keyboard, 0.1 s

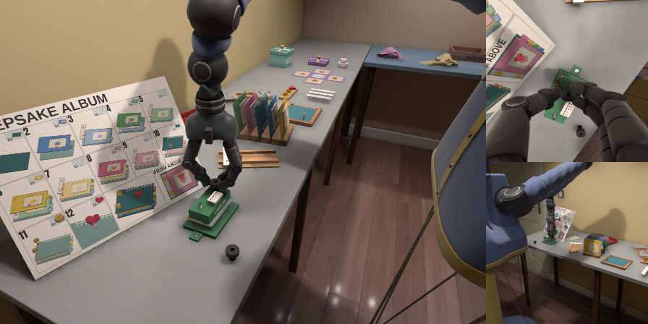R -62 423 589, 1 100 0, 100 -1 -4, 15, tips 0 -21 175, 15 14 177, -15 20 178. Base. Camera 509, 1 54 84, 100 -1 0

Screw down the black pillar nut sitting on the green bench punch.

> z4 thumb 0 -2 0 index 0 2 0 middle 0 2 0
